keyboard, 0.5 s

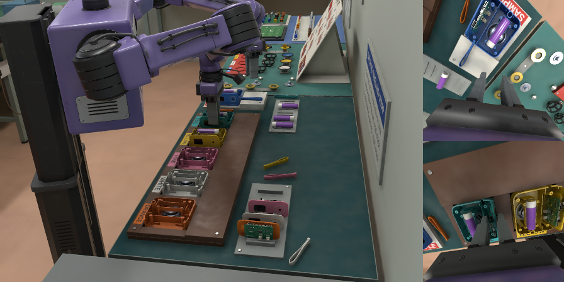R -28 570 1309, 0 100 0, -23 0 -97, 21. L 108 526 1581, 0 100 0, -23 0 97, 33. Base. Camera 618, -3 44 90, 100 6 0

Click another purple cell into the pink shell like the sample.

R> d83 r32 s69 q9
